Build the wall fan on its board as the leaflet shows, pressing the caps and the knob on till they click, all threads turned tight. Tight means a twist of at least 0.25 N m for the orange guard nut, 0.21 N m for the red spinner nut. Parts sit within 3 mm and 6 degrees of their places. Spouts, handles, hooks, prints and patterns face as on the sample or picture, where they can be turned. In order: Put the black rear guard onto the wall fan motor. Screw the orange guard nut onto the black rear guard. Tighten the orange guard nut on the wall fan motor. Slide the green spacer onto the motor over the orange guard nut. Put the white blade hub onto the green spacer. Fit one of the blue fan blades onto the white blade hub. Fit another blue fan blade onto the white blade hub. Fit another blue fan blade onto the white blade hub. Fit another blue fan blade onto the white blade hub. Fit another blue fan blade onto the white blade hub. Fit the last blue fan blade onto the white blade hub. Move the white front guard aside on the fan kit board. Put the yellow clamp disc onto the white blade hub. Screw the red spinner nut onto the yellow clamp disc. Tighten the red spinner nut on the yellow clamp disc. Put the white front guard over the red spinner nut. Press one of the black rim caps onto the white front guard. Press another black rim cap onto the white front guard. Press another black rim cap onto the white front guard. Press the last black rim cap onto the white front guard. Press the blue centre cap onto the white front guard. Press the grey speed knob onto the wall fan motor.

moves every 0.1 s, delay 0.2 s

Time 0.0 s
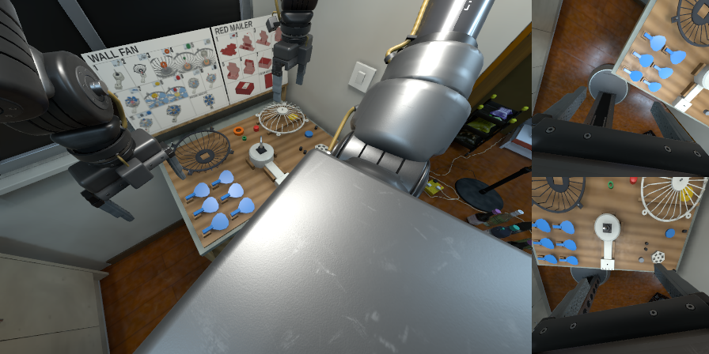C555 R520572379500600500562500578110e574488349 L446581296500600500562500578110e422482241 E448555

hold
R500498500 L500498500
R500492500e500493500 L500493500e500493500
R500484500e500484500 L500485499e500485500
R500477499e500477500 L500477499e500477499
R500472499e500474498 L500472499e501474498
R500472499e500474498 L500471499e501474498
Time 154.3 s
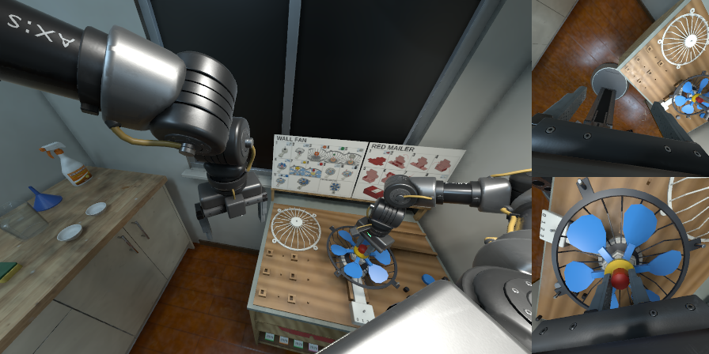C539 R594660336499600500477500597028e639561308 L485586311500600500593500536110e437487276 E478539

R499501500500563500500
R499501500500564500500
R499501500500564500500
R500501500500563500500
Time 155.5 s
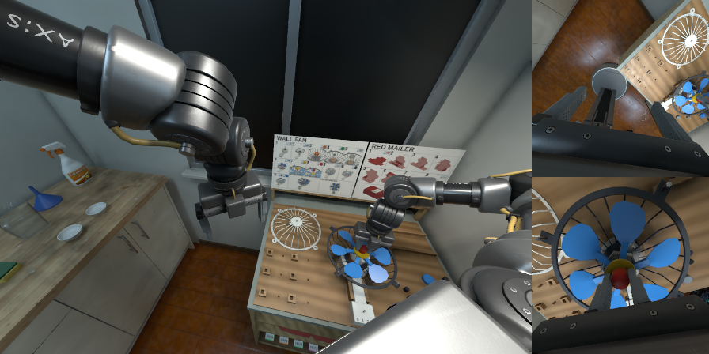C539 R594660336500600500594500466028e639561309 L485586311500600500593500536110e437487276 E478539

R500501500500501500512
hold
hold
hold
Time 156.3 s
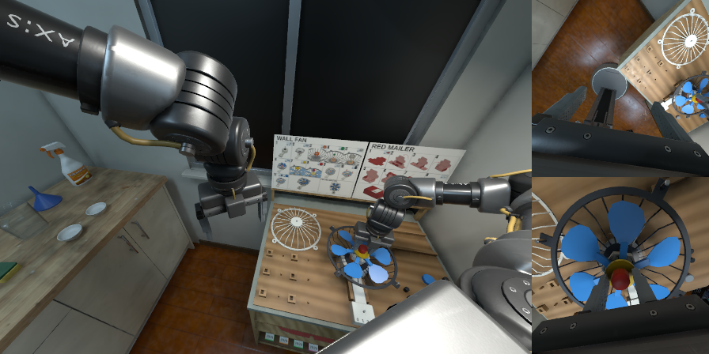C539 R594660336500600500597500475040e639561308 L485586311500600500593500536110e437487276 E478539

R500500500500445500500
R500500500500442500500
R500499499500440499500e499498502
R500499499500441499500
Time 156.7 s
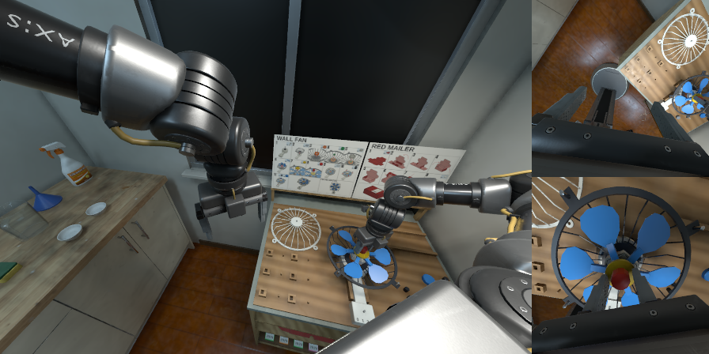C539 R594660336499600500590500543040e639562308 L485586311500600500593500536110e437487276 E478539

R499499500500440500500
R500500500500441500500
R500500500500440500500
R501500500500440500500
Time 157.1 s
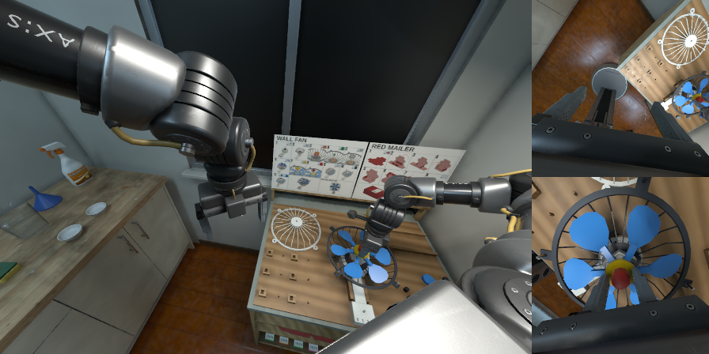C539 R594660336500600500533500594040e639561308 L485586311500600500593500536110e438487276 E478539

R500500500500441500500e499498502
R500500500500441500500
R499499500500440500500
R500499500500440500500
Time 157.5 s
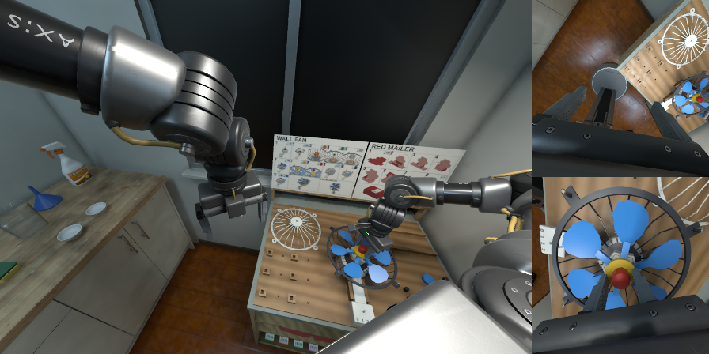C539 R594660336500600500455500589040e639561309 L485586311500600500593500536110e437487276 E478539

R500500500500440500500
R500500500501441500500
R500500500501440500500
R500500500500441500500
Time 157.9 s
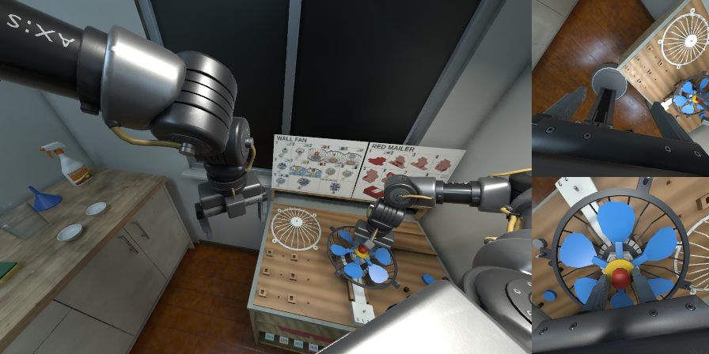C539 R594660336500600500405500530040e639561309 L485586311500600500593500536110e437487276 E478539

R500500500500441500500e500496502
R500499500500441500500
R500499500500440500500
R500500499500441500500
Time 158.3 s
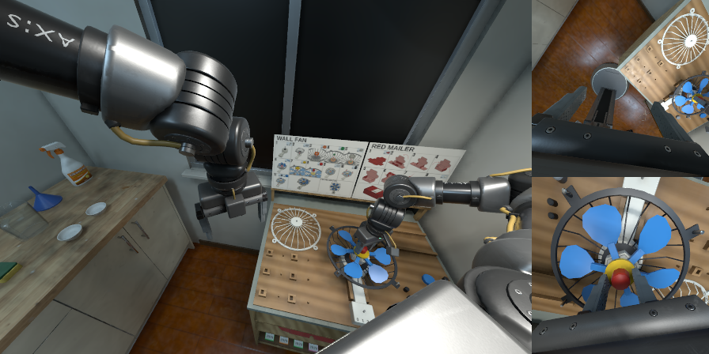C539 R594660336500600500412500453040e639560309 L485586311500600500593500536110e437487276 E478539

R500500500500441500500
R500500500500441500500
R499499500500440500500
R499499500500441500500
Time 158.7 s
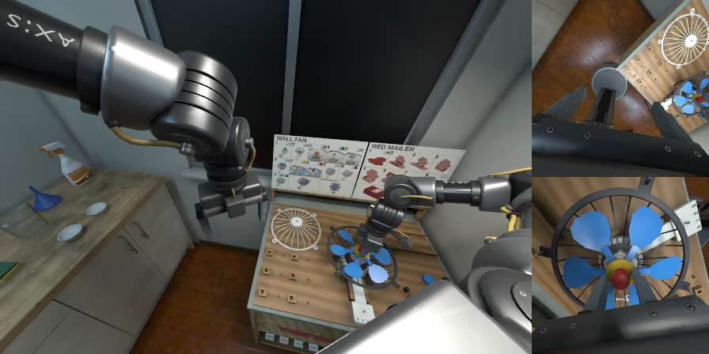C539 R594660336500600500471500404040e639560309 L485586311500600500593500536110e437487276 E478539

R500499500500445500500
R500500499500453500500
R500500499500467500500
R500500499500484500500
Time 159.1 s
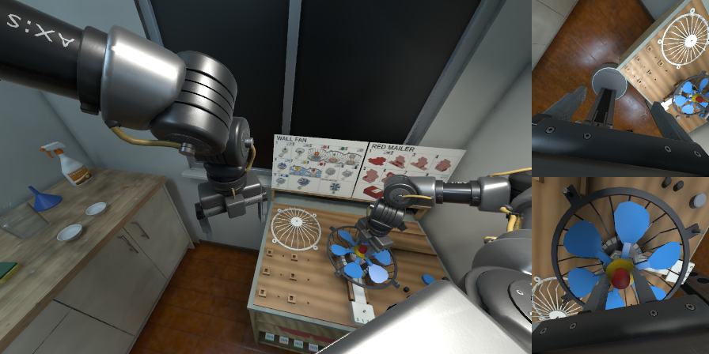C539 R594660336500600500542500409040e639561309 L485586311500600500593500536110e438487276 E478539

R500500500
hold
hold
R500500500500500500460
hold
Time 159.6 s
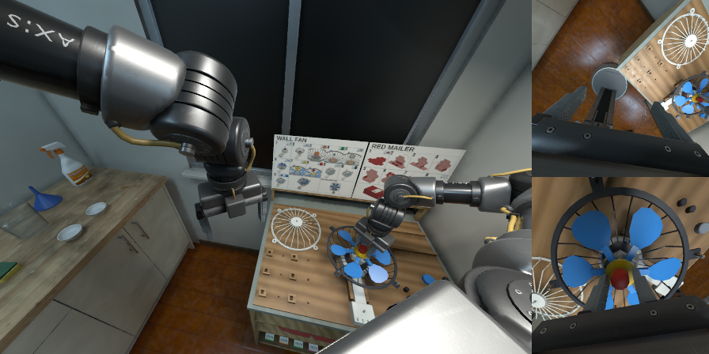C539 R594660336500600500555500416040e639561309 L485586311500600500593500536110e437487276 E478539

hold
hold
hold
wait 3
R500499499500507500500
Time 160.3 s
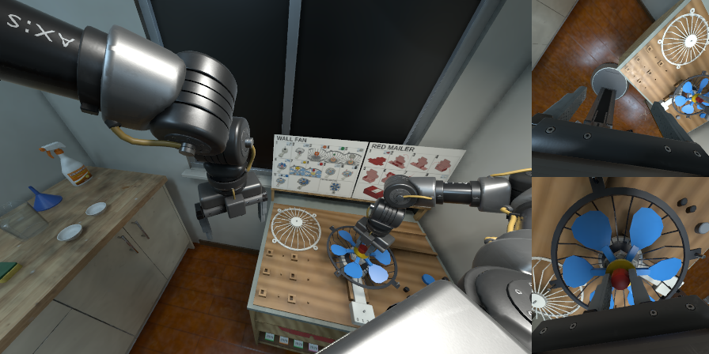C539 R594660336500600500555500416028e639561309 L485586311500600500593500536110e437487276 E478539

R500499499500520500500
R500499499500535500500e499497502
R499499499500548500500
R499499500500555500500
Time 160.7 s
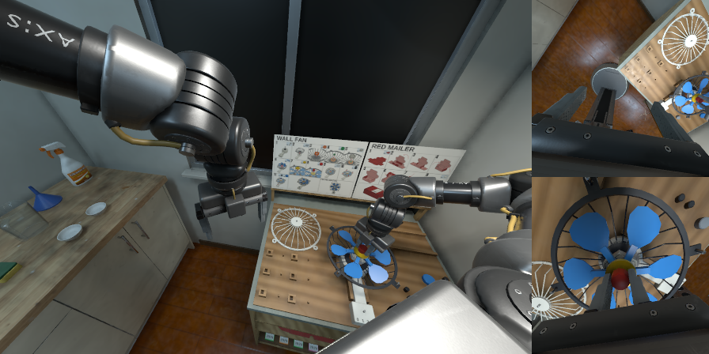C539 R594660336500600500540500409028e639561308 L485586311500600500593500536110e437487276 E478539

R499499500500558500500
R499499500500559500500
R500499500500559500500
R500499500500559500500
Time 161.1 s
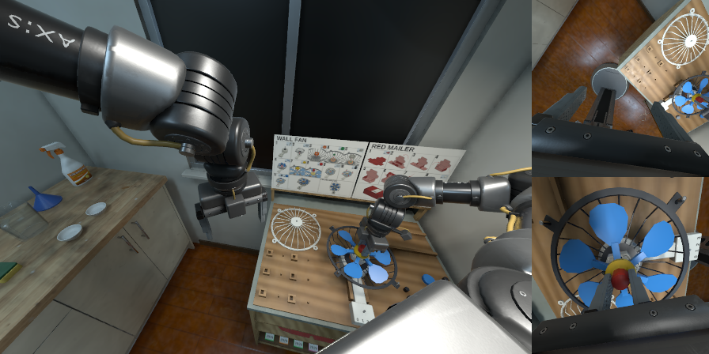C539 R594660336500600500469500405028e639561309 L485586311500600500593500536110e437488276 E478539

R500499500500559500500
R500499500500559500500
R500499500500559500500e500498501
R500499501500560500500
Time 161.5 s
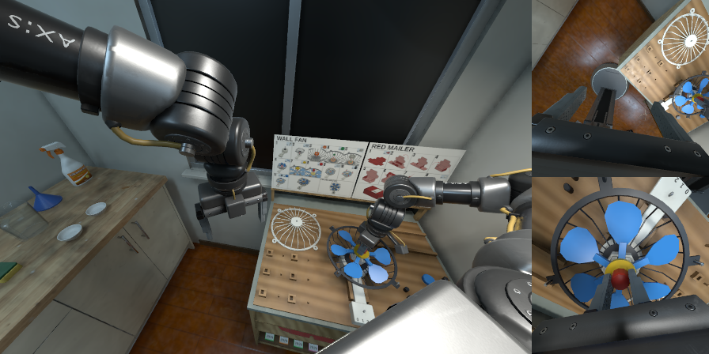C539 R594660336500600500411500454028e639561309 L485586311500600500593500536110e438488276 E478539

R500499501500559500500
R500499501500559500500
R500499501500560500500
R501500501500560500500
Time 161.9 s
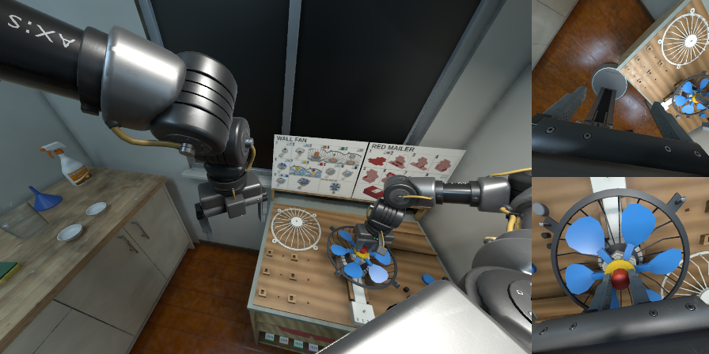C539 R594660336500600500405500531028e639561309 L485586311500600500593500536110e438488276 E478539

R501500501501559500500
R501500500500559500500
R501500500500559500500e501496501
R501500500500559500500
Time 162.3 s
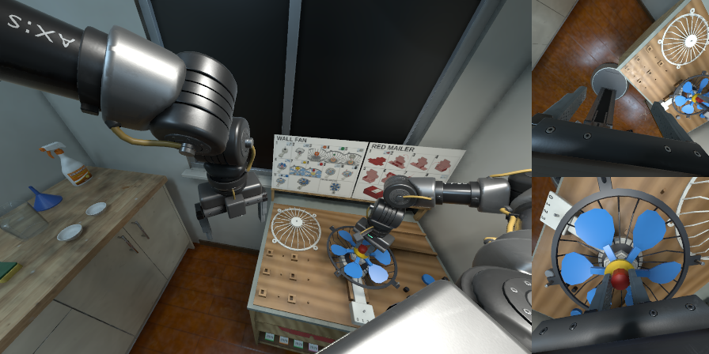C539 R594660336500600500455500589028e639562309 L485586311500600500593500536110e438488276 E478539

R501500500500559500500
R501500500500559500500
R501500500500559500500
R501500500500559500500
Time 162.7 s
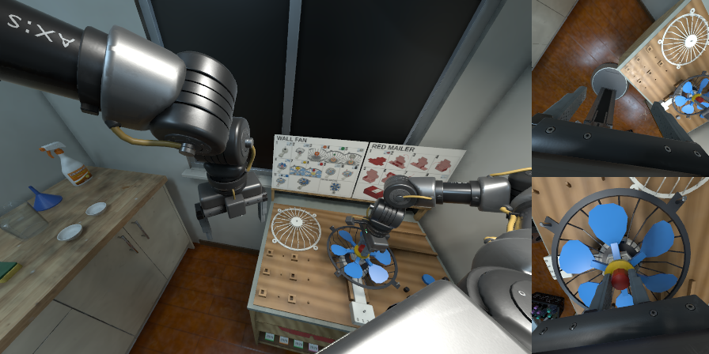C539 R594660336500600500532500595028e639561309 L485586311500600500593500536110e438487276 E478539

R501500499500560500500
R501500499500559500500
R501500499500559500500
R501500499500555500500
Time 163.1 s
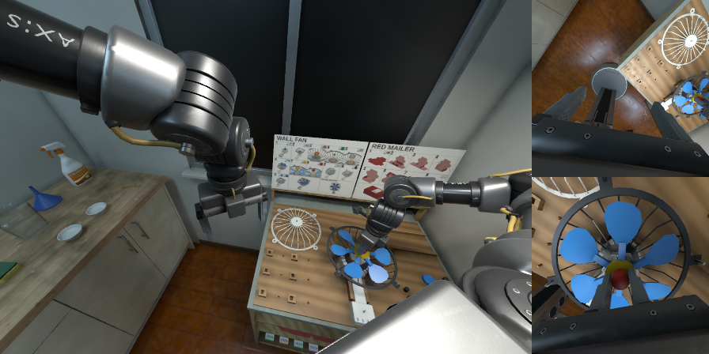C539 R594660336500600500590500544028e639561308 L485586311500600500593500536110e438487276 E478539

R500500499500546500500
R500500499500532500500
R500499499500516500500
hold
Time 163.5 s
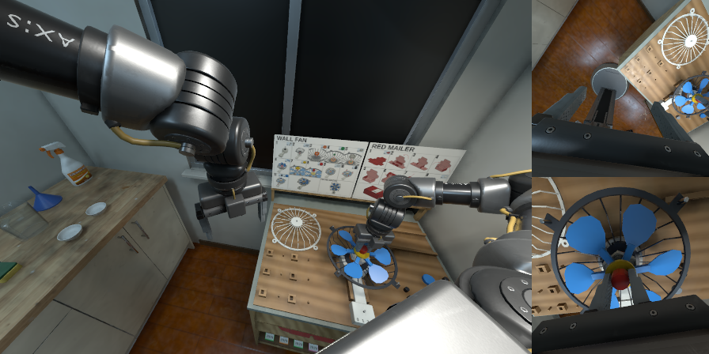C539 R594660336500600500597500478028e639562308 L485586311500600500593500536110e438487276 E478539

hold
hold
R500499499500500500512
hold
hold
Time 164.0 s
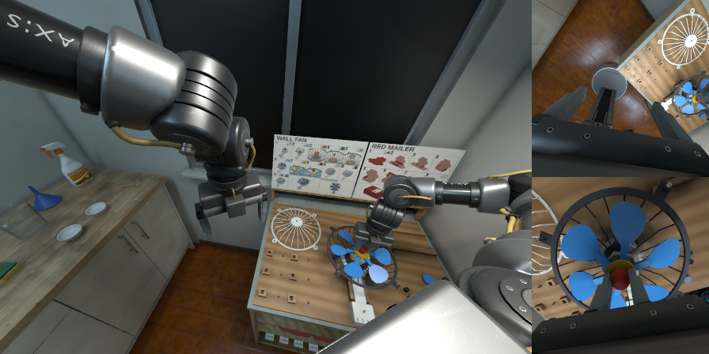C539 R594660336500600500595500469028e639562308 L485586311500600500593500536110e437487276 E478539

hold
R499500500500493500500
R499500500500480500500
R500500500500464500500e500497501
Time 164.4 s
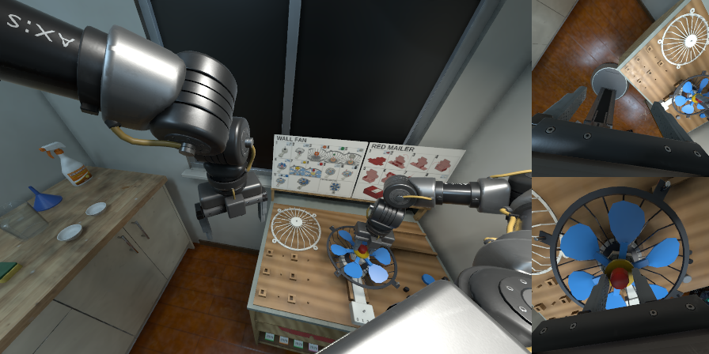C539 R594660336500600500595500470040e639562308 L485586311500600500593500536110e437487276 E478539

R500500500500451500500
R500500500500444500500
R500500499499441500500
R500500500500441500500
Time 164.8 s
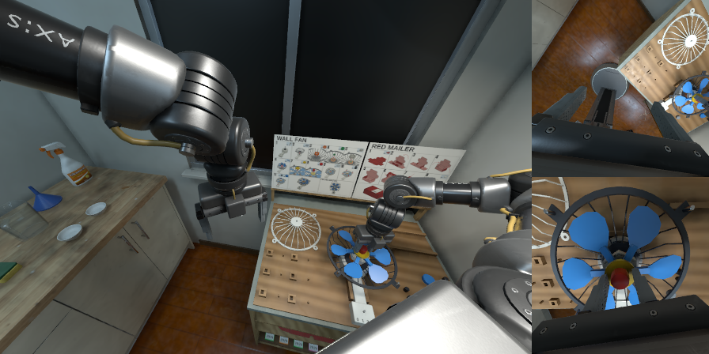C539 R594660336500600500598500519040e639561309 L485586311500600500593500536110e437487276 E478539

R500500500500440500500
R500500500500441500500
R500499500500441500500
R500499500500440500500e499497502
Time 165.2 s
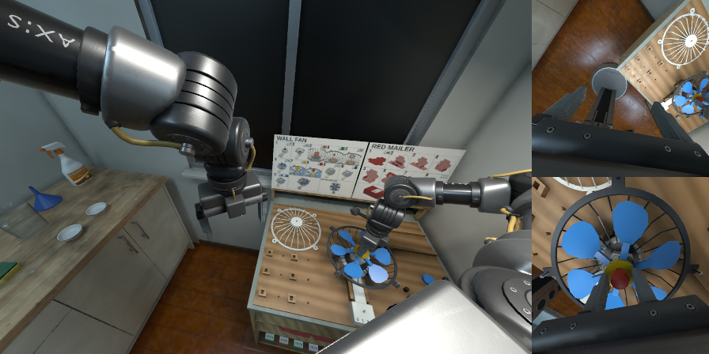C539 R594660336500600500555500584040e639561308 L485586311500600500593500536110e437487276 E478539

R500500500500440499500
R500500500500440500500
R500500500500440500500
R500499500500440500500
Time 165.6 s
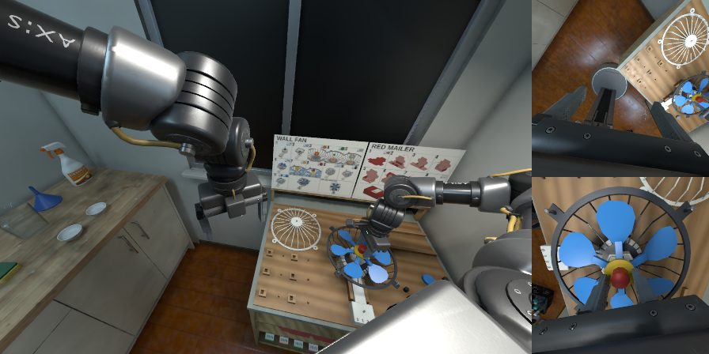C539 R594660336500600500479500598040e639561309 L485586311500600500593500536110e437488276 E478539

R500500500500440500500
R500500499500440500500
R500500499500440500500
R500499500500440500500
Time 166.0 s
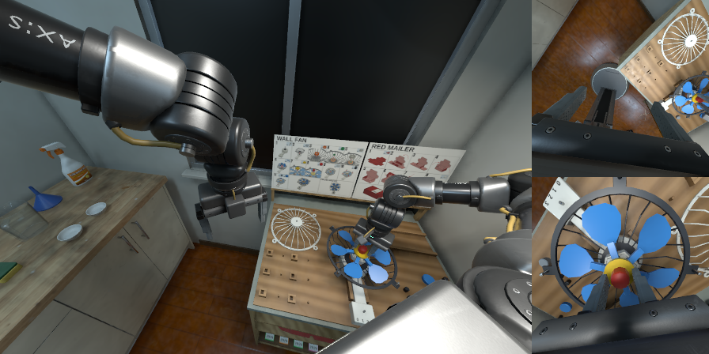C539 R594660336500600500415500553040e639561309 L485586311500600500593500536110e437488276 E478539

R500500500500441500500e500496502
R500500500500441500500
R499499500500441500500
R499500499500440500500
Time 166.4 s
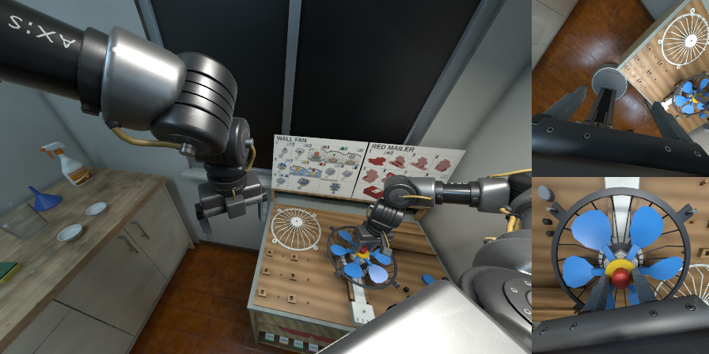C539 R594660336500600500403500477040e639560309 L485586311500600500593500536110e437488276 E478539

R499500500500440500500
R500500500500441500500
R500499500500441500500
R500499500500441500500
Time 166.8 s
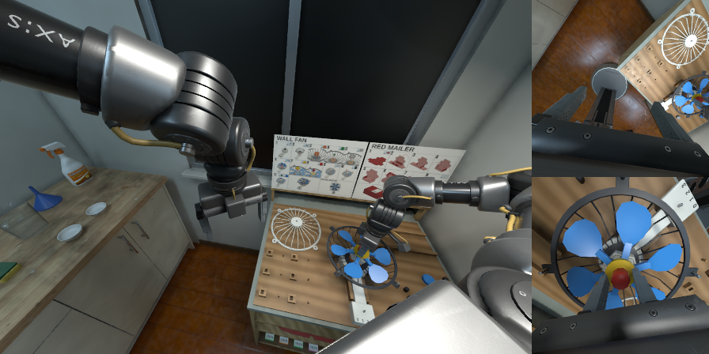C539 R594660336500600500449500414040e639561309 L485586311500600500593500536110e437488276 E478539

R500500499500441500500
R500500499500445500500
R500500500500453500500
R500500500500468500500
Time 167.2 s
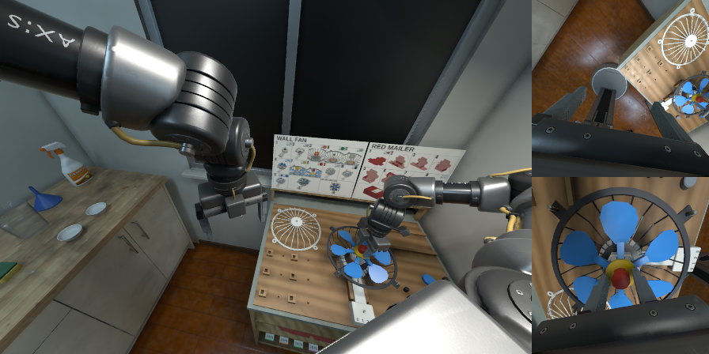C539 R594660336500600500525500403040e639561309 L485586311500600500593500536110e437488276 E478539

R500500500500484500500
hold
hold
hold
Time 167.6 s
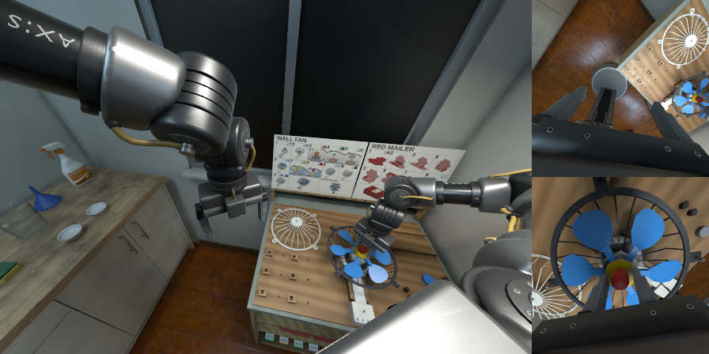C539 R594660336500600500559500419040e639561308 L485586311500600500593500536110e437488276 E478539

R500500500500500500460
hold
hold
hold
hold
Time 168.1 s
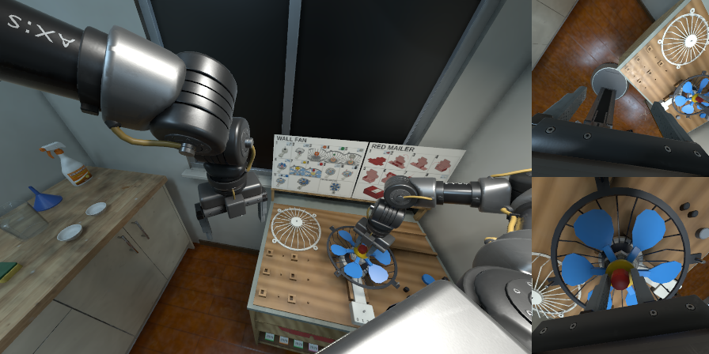C539 R594660336500600500559500420029e639561308 L485586311500600500593500536110e437488276 E478539

hold
R500499499499508500500e498498503
R500499499499520500500
R499500499500536500500
R499500499500548500500
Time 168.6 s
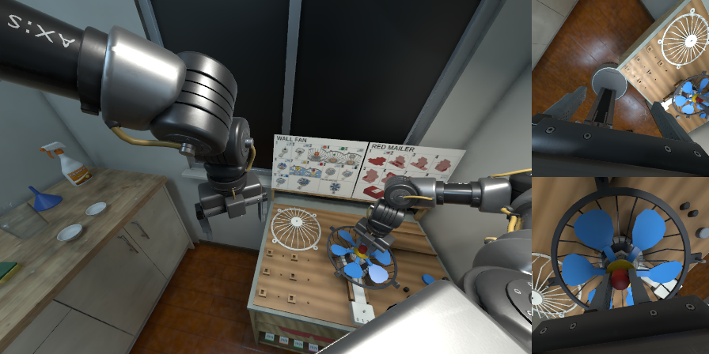C539 R594660336500600500554500416028e639560309 L485586311500600500593500536110e437487276 E478539

R499500499500556500500
R499500500500559500500
R499500500500560500500
R499500500500561500500e499497503
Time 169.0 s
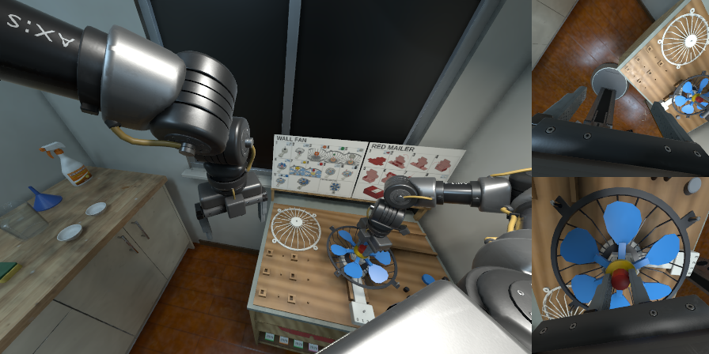C539 R594660336500600500493500400028e639561309 L485586311500600500593500536110e437487276 E478539

R499500500500561500500
R500500501500560500500
R500500501500560500500
R500500501500560500500
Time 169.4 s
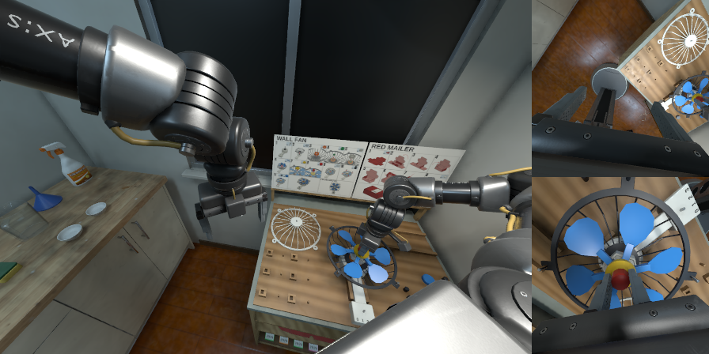C539 R594660336500600500423500436028e639560309 L485586311500600500593500536110e437488276 E478539

R500500501500560500500
R500500501500560500500
R501500501501560500500
R501500501501560500500
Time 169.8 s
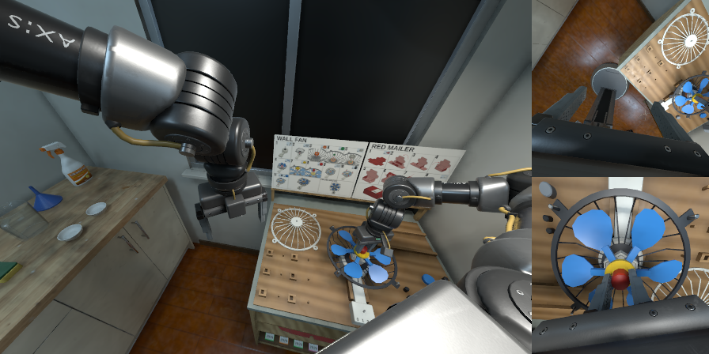C539 R594660336501600500401501511028e639561309 L485586311500600500593500536110e438488276 E478539

R501500501501560500500
R501500501501560500500
R501500501501560500500e502496500
R501500501501561500500
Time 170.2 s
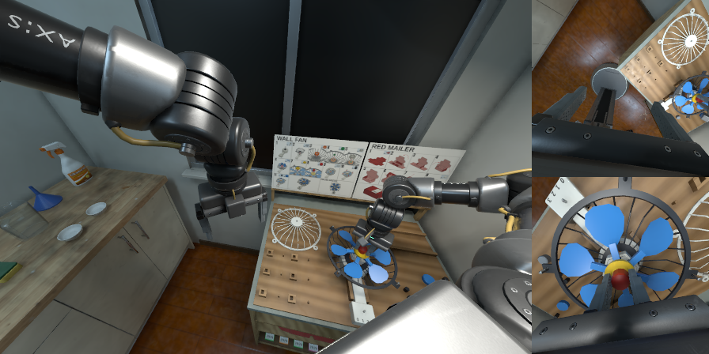C539 R594660336500600499439501579028e639562309 L485586311500600500593500536110e438488276 E478539

R502500501501560500500
R502500500501561500500
R502500500501560500500
R502500500501560500500
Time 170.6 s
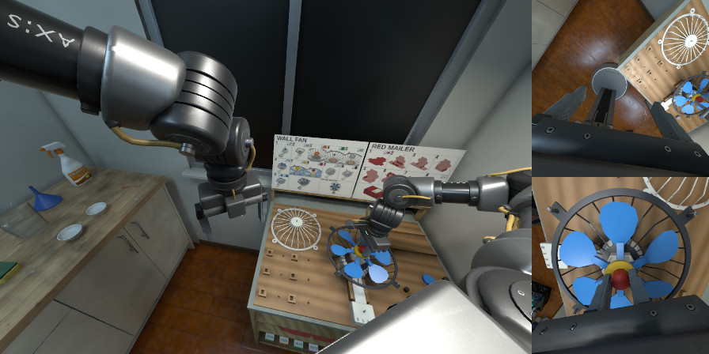C539 R594660336500600499515501599028e639561309 L485586311500600500593500536110e438487276 E478539

R502500500501560499500
R501500499500560499500
R501500499500560499500
R501500499500560499500
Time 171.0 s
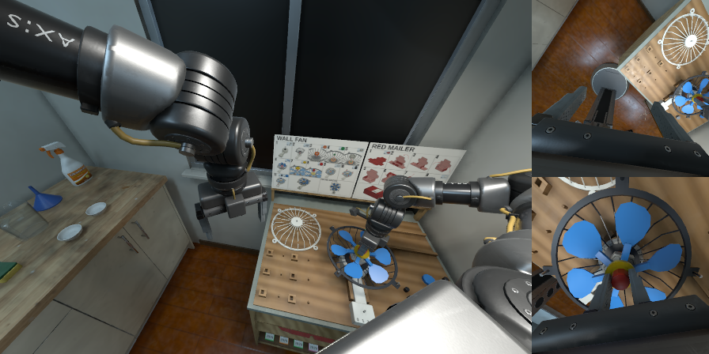C539 R594660336500600500581500558028e639561309 L485586311500600500593500536110e438487276 E478539

R501500499500555499500
R501500499500547499500e500497502
R501500499500532499500
R500500499500516499500
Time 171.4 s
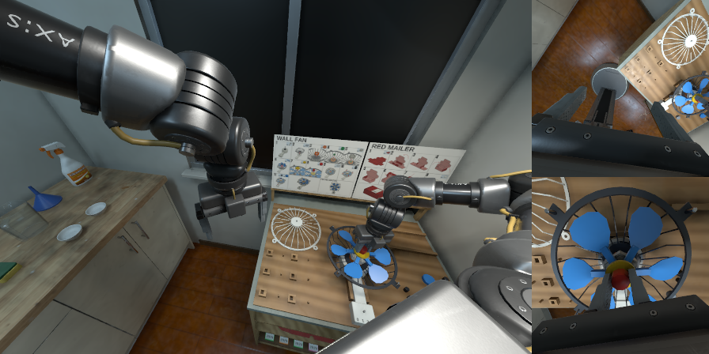C539 R594660336500600500599500486028e639562308 L485586311500600500593500536110e437487276 E478539

hold
hold
hold
R500500499500500499512
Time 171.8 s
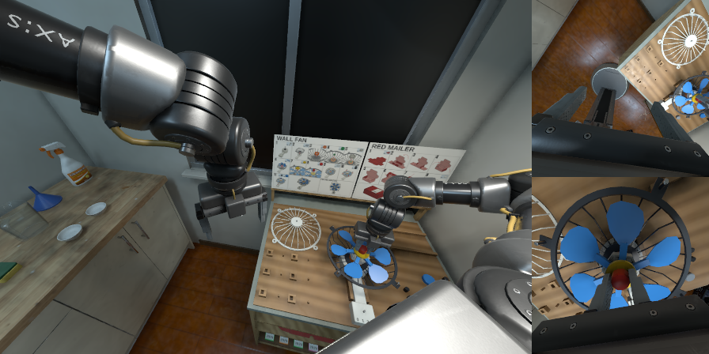C539 R594660336500600500594500465028e639561308 L485586311500600500593500536110e437487276 E478539

hold
hold
hold
R500499500500498500500
R500499500500487500500
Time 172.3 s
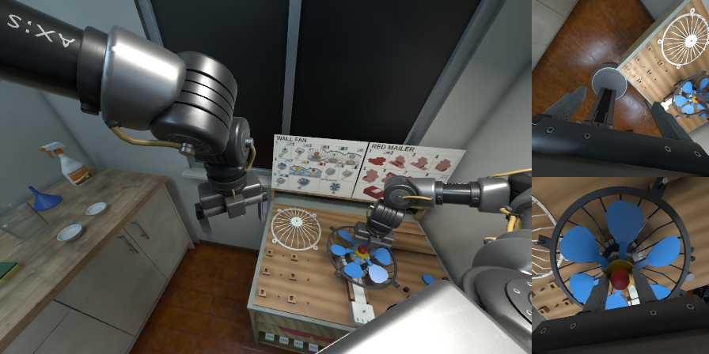C539 R594660336500600500594500465040e639561309 L485586311500600500593500536110e437487276 E478539

R500500500500473500500
R500500500500457500500
R500500500500447500500
R499499500500442500500
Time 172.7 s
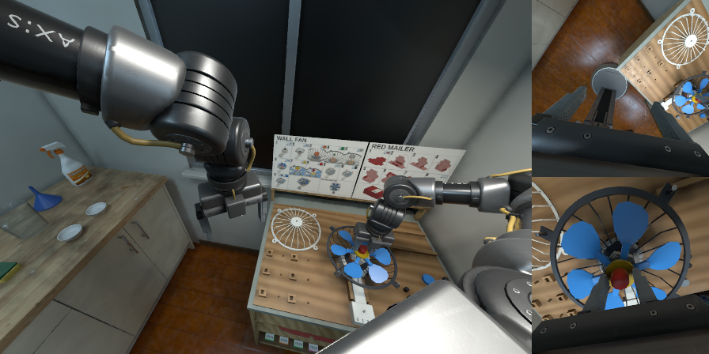C539 R594660336500600500599500488040e639561309 L485586311500600500593500536110e437487276 E478539

R499500500500441500500
R499500500500441500500
R500500500500441500500
R500499500500441500500
